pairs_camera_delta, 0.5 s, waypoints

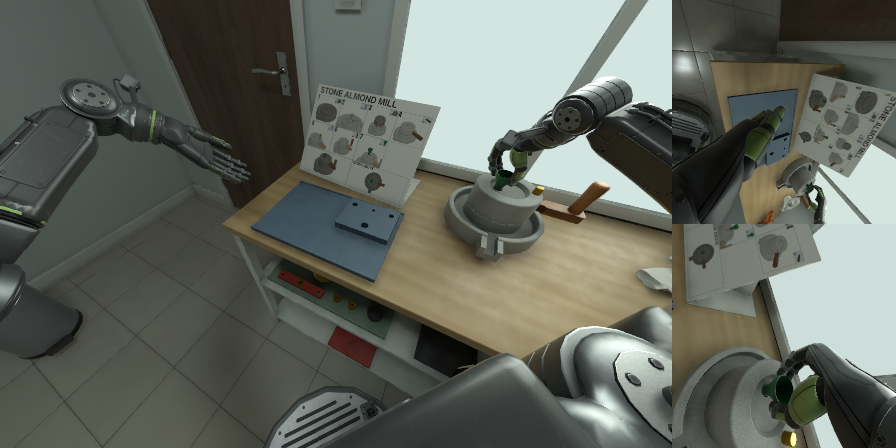R 421 -122 560, 29 65 70, -14 -69 71, 35, tips 15 20 124, 23 70 125, 6 72 125, -10 43 56, -22 42 51. L -209 -191 490, 96 -23 16, 3 -49 -87, 30, tips 56 -104 75, 27 -144 97, 4 -154 102, -18 -145 97, -40 -124 85. Base. Camera 475, 0 -70 -71

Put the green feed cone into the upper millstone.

R: position x=+1 y=+8 z=+8 rotation rx=+0.1 ry=+0.0 rz=+0.0 grip=-14 thumb thumb_x=+0 thumb_y=+11 thumb_z=-2 index index_x=+0 index_y=-3 index_z=-1 middle middle_x=+0 middle_y=-6 middle_z=-2 ring ring_x=+0 ring_y=-1 ring_z=+0 little little_x=+0 little_y=+0 little_z=+0 | L: position x=+0 y=+0 z=+0 grip=-1 thumb thumb_x=+0 thumb_y=+0 thumb_z=+0 index index_x=+0 index_y=+1 index_z=+0 middle middle_x=+0 middle_y=+0 middle_z=+0 ring ring_x=+0 ring_y=+0 ring_z=+0 little little_x=+0 little_y=+0 little_z=+0 | base forward=+0 left=+0 turn_left=+0.0
